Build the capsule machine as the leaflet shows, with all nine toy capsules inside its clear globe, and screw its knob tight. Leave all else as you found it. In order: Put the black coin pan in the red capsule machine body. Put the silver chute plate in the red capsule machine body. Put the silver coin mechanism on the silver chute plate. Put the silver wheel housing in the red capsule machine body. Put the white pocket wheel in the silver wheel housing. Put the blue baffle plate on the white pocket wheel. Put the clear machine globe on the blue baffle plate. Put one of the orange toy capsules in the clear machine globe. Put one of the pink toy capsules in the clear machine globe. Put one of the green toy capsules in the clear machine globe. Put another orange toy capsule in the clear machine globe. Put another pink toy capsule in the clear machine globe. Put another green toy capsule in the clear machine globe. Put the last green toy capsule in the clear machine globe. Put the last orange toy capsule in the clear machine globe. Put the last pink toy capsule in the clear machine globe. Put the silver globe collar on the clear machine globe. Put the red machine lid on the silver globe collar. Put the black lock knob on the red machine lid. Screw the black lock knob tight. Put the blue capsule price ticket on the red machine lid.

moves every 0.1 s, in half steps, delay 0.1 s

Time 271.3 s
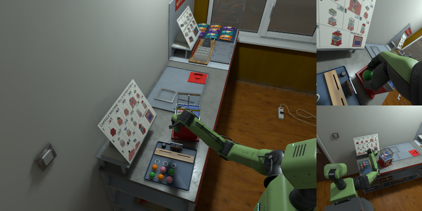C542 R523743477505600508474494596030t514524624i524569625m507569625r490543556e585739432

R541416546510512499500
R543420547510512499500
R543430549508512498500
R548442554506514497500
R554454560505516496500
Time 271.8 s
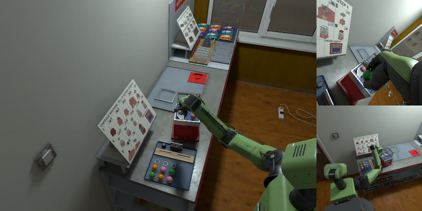C542 R534723490508599515485487598030t514524624i524569625m507569625r490543556e587727441

R558464565501518494500
R562476565497520494500
R561488564492522493500
R547512556484522496500
R528536548479518497500
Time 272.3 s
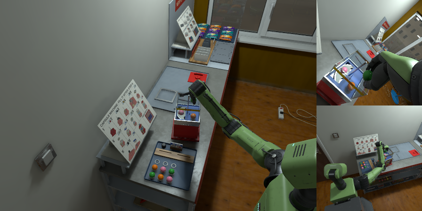C542 R549719506515599507503493600030t514524624i524569625m507569625r490543556e591717447

R510556540478514499500
R499564534477512501500
R494564527480510503500
R495556520485508503500
R497544514490506501500
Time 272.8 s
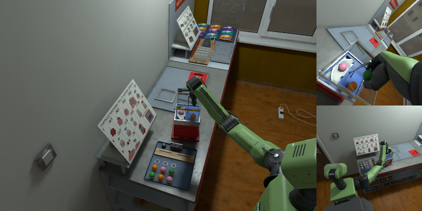C542 R550734514514598485514513598030t514524624i524569625m507569625r490543556e585713447

R497532510495504502500t501508498i500496499m499496498
R497518505497502501500t500503500i500499500m500499500
Rt500499500i500501500m500501500
Rt500498500i500502500m501502500
Rt500497500i500503500m500503500
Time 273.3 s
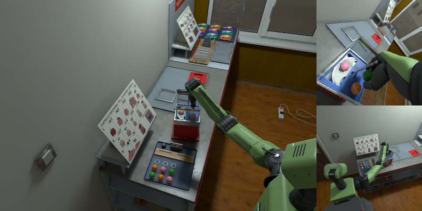C542 R549739516513597482516516597033t514522624i524571625m507570625r490543556e584713447

Rt500496500i500504500m500504500
Rt500495500i500506500m500507500r500498504
Rm500505500r500497506
Rt501498500r500498507
Rr500500506
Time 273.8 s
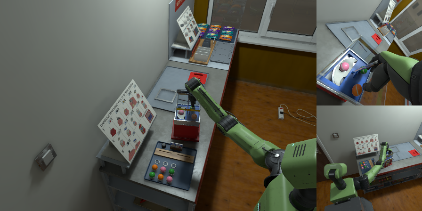C542 R549739516513598482516516598045t514517624i524577625m507577625r490540562e584713446

Rr500500504
hold
hold
hold
hold
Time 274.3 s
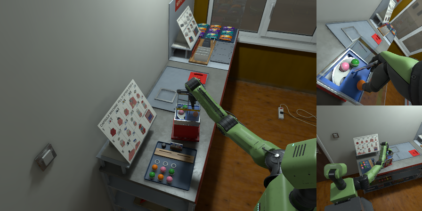C542 R549739516513598482516516598046t515517624i524577625m507577625r490540566e584713447

hold
hold
hold
hold
R490482501503496504500
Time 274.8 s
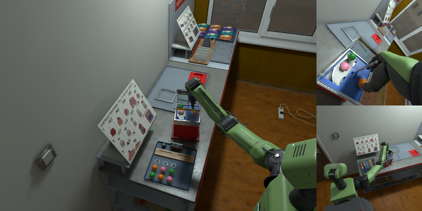C542 R549739516513598482516516598046t515517624i524577625m507577625r490540566e584713447

R480462503505492507500
R469440503509486509500
R458430502511482513500
R442436493511480513500
R430452481509480512500
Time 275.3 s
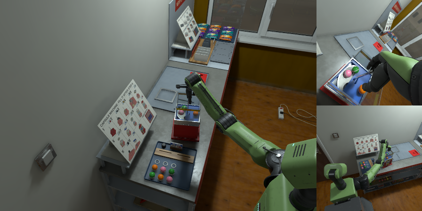C542 R540725516506599491502509600046t515517624i524577625m507577625r490540566e580708446

R420472462508482511500
R416486449506484510500
R421502440502484508500
R427514438502486505500
R435532436500488504500
